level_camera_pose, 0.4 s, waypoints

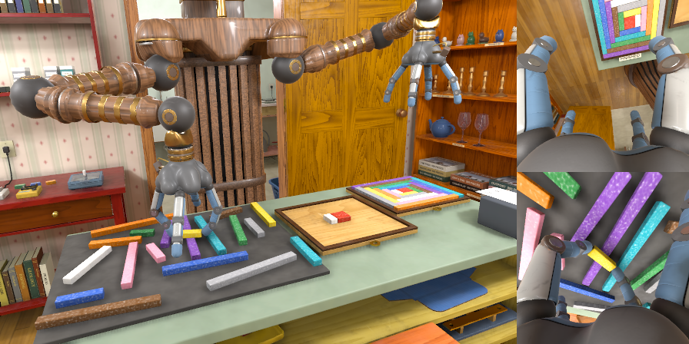R -187 376 828, 0 100 0, 100 0 2, 61, tips 0 -40 178, 146 0 158, 0 40 178, -145 0 158. L 533 121 1233, 0 100 0, -59 0 -81, 195, tips 0 110 179, 110 0 179, 0 -110 179, -110 0 179. Camera 418, -1 27 96, 100 4 0
R453594457500600500600500502061t500500500i500500500m500500500r500500500 L633530558500600500441500419195t500500500i500500500m500500500r500500500

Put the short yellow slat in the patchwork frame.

R453594457500600500600500502043t500506499i490500508m500493499r510500508
